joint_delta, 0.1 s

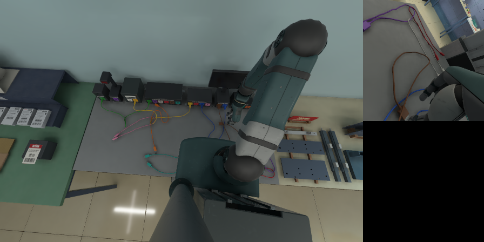R joints 12 49 119 42 152, 366 -62 97, 13 26 -96, -97 -18 -18, 19, tips 15 23 125, 15 70 126, 6 43 74. Torso joints 778. Base. Head 9 69. Camera -4 181 903, 36 5 -93, 15 -99 0

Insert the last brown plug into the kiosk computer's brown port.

R488516483524515500t500500500i499500500m500500500
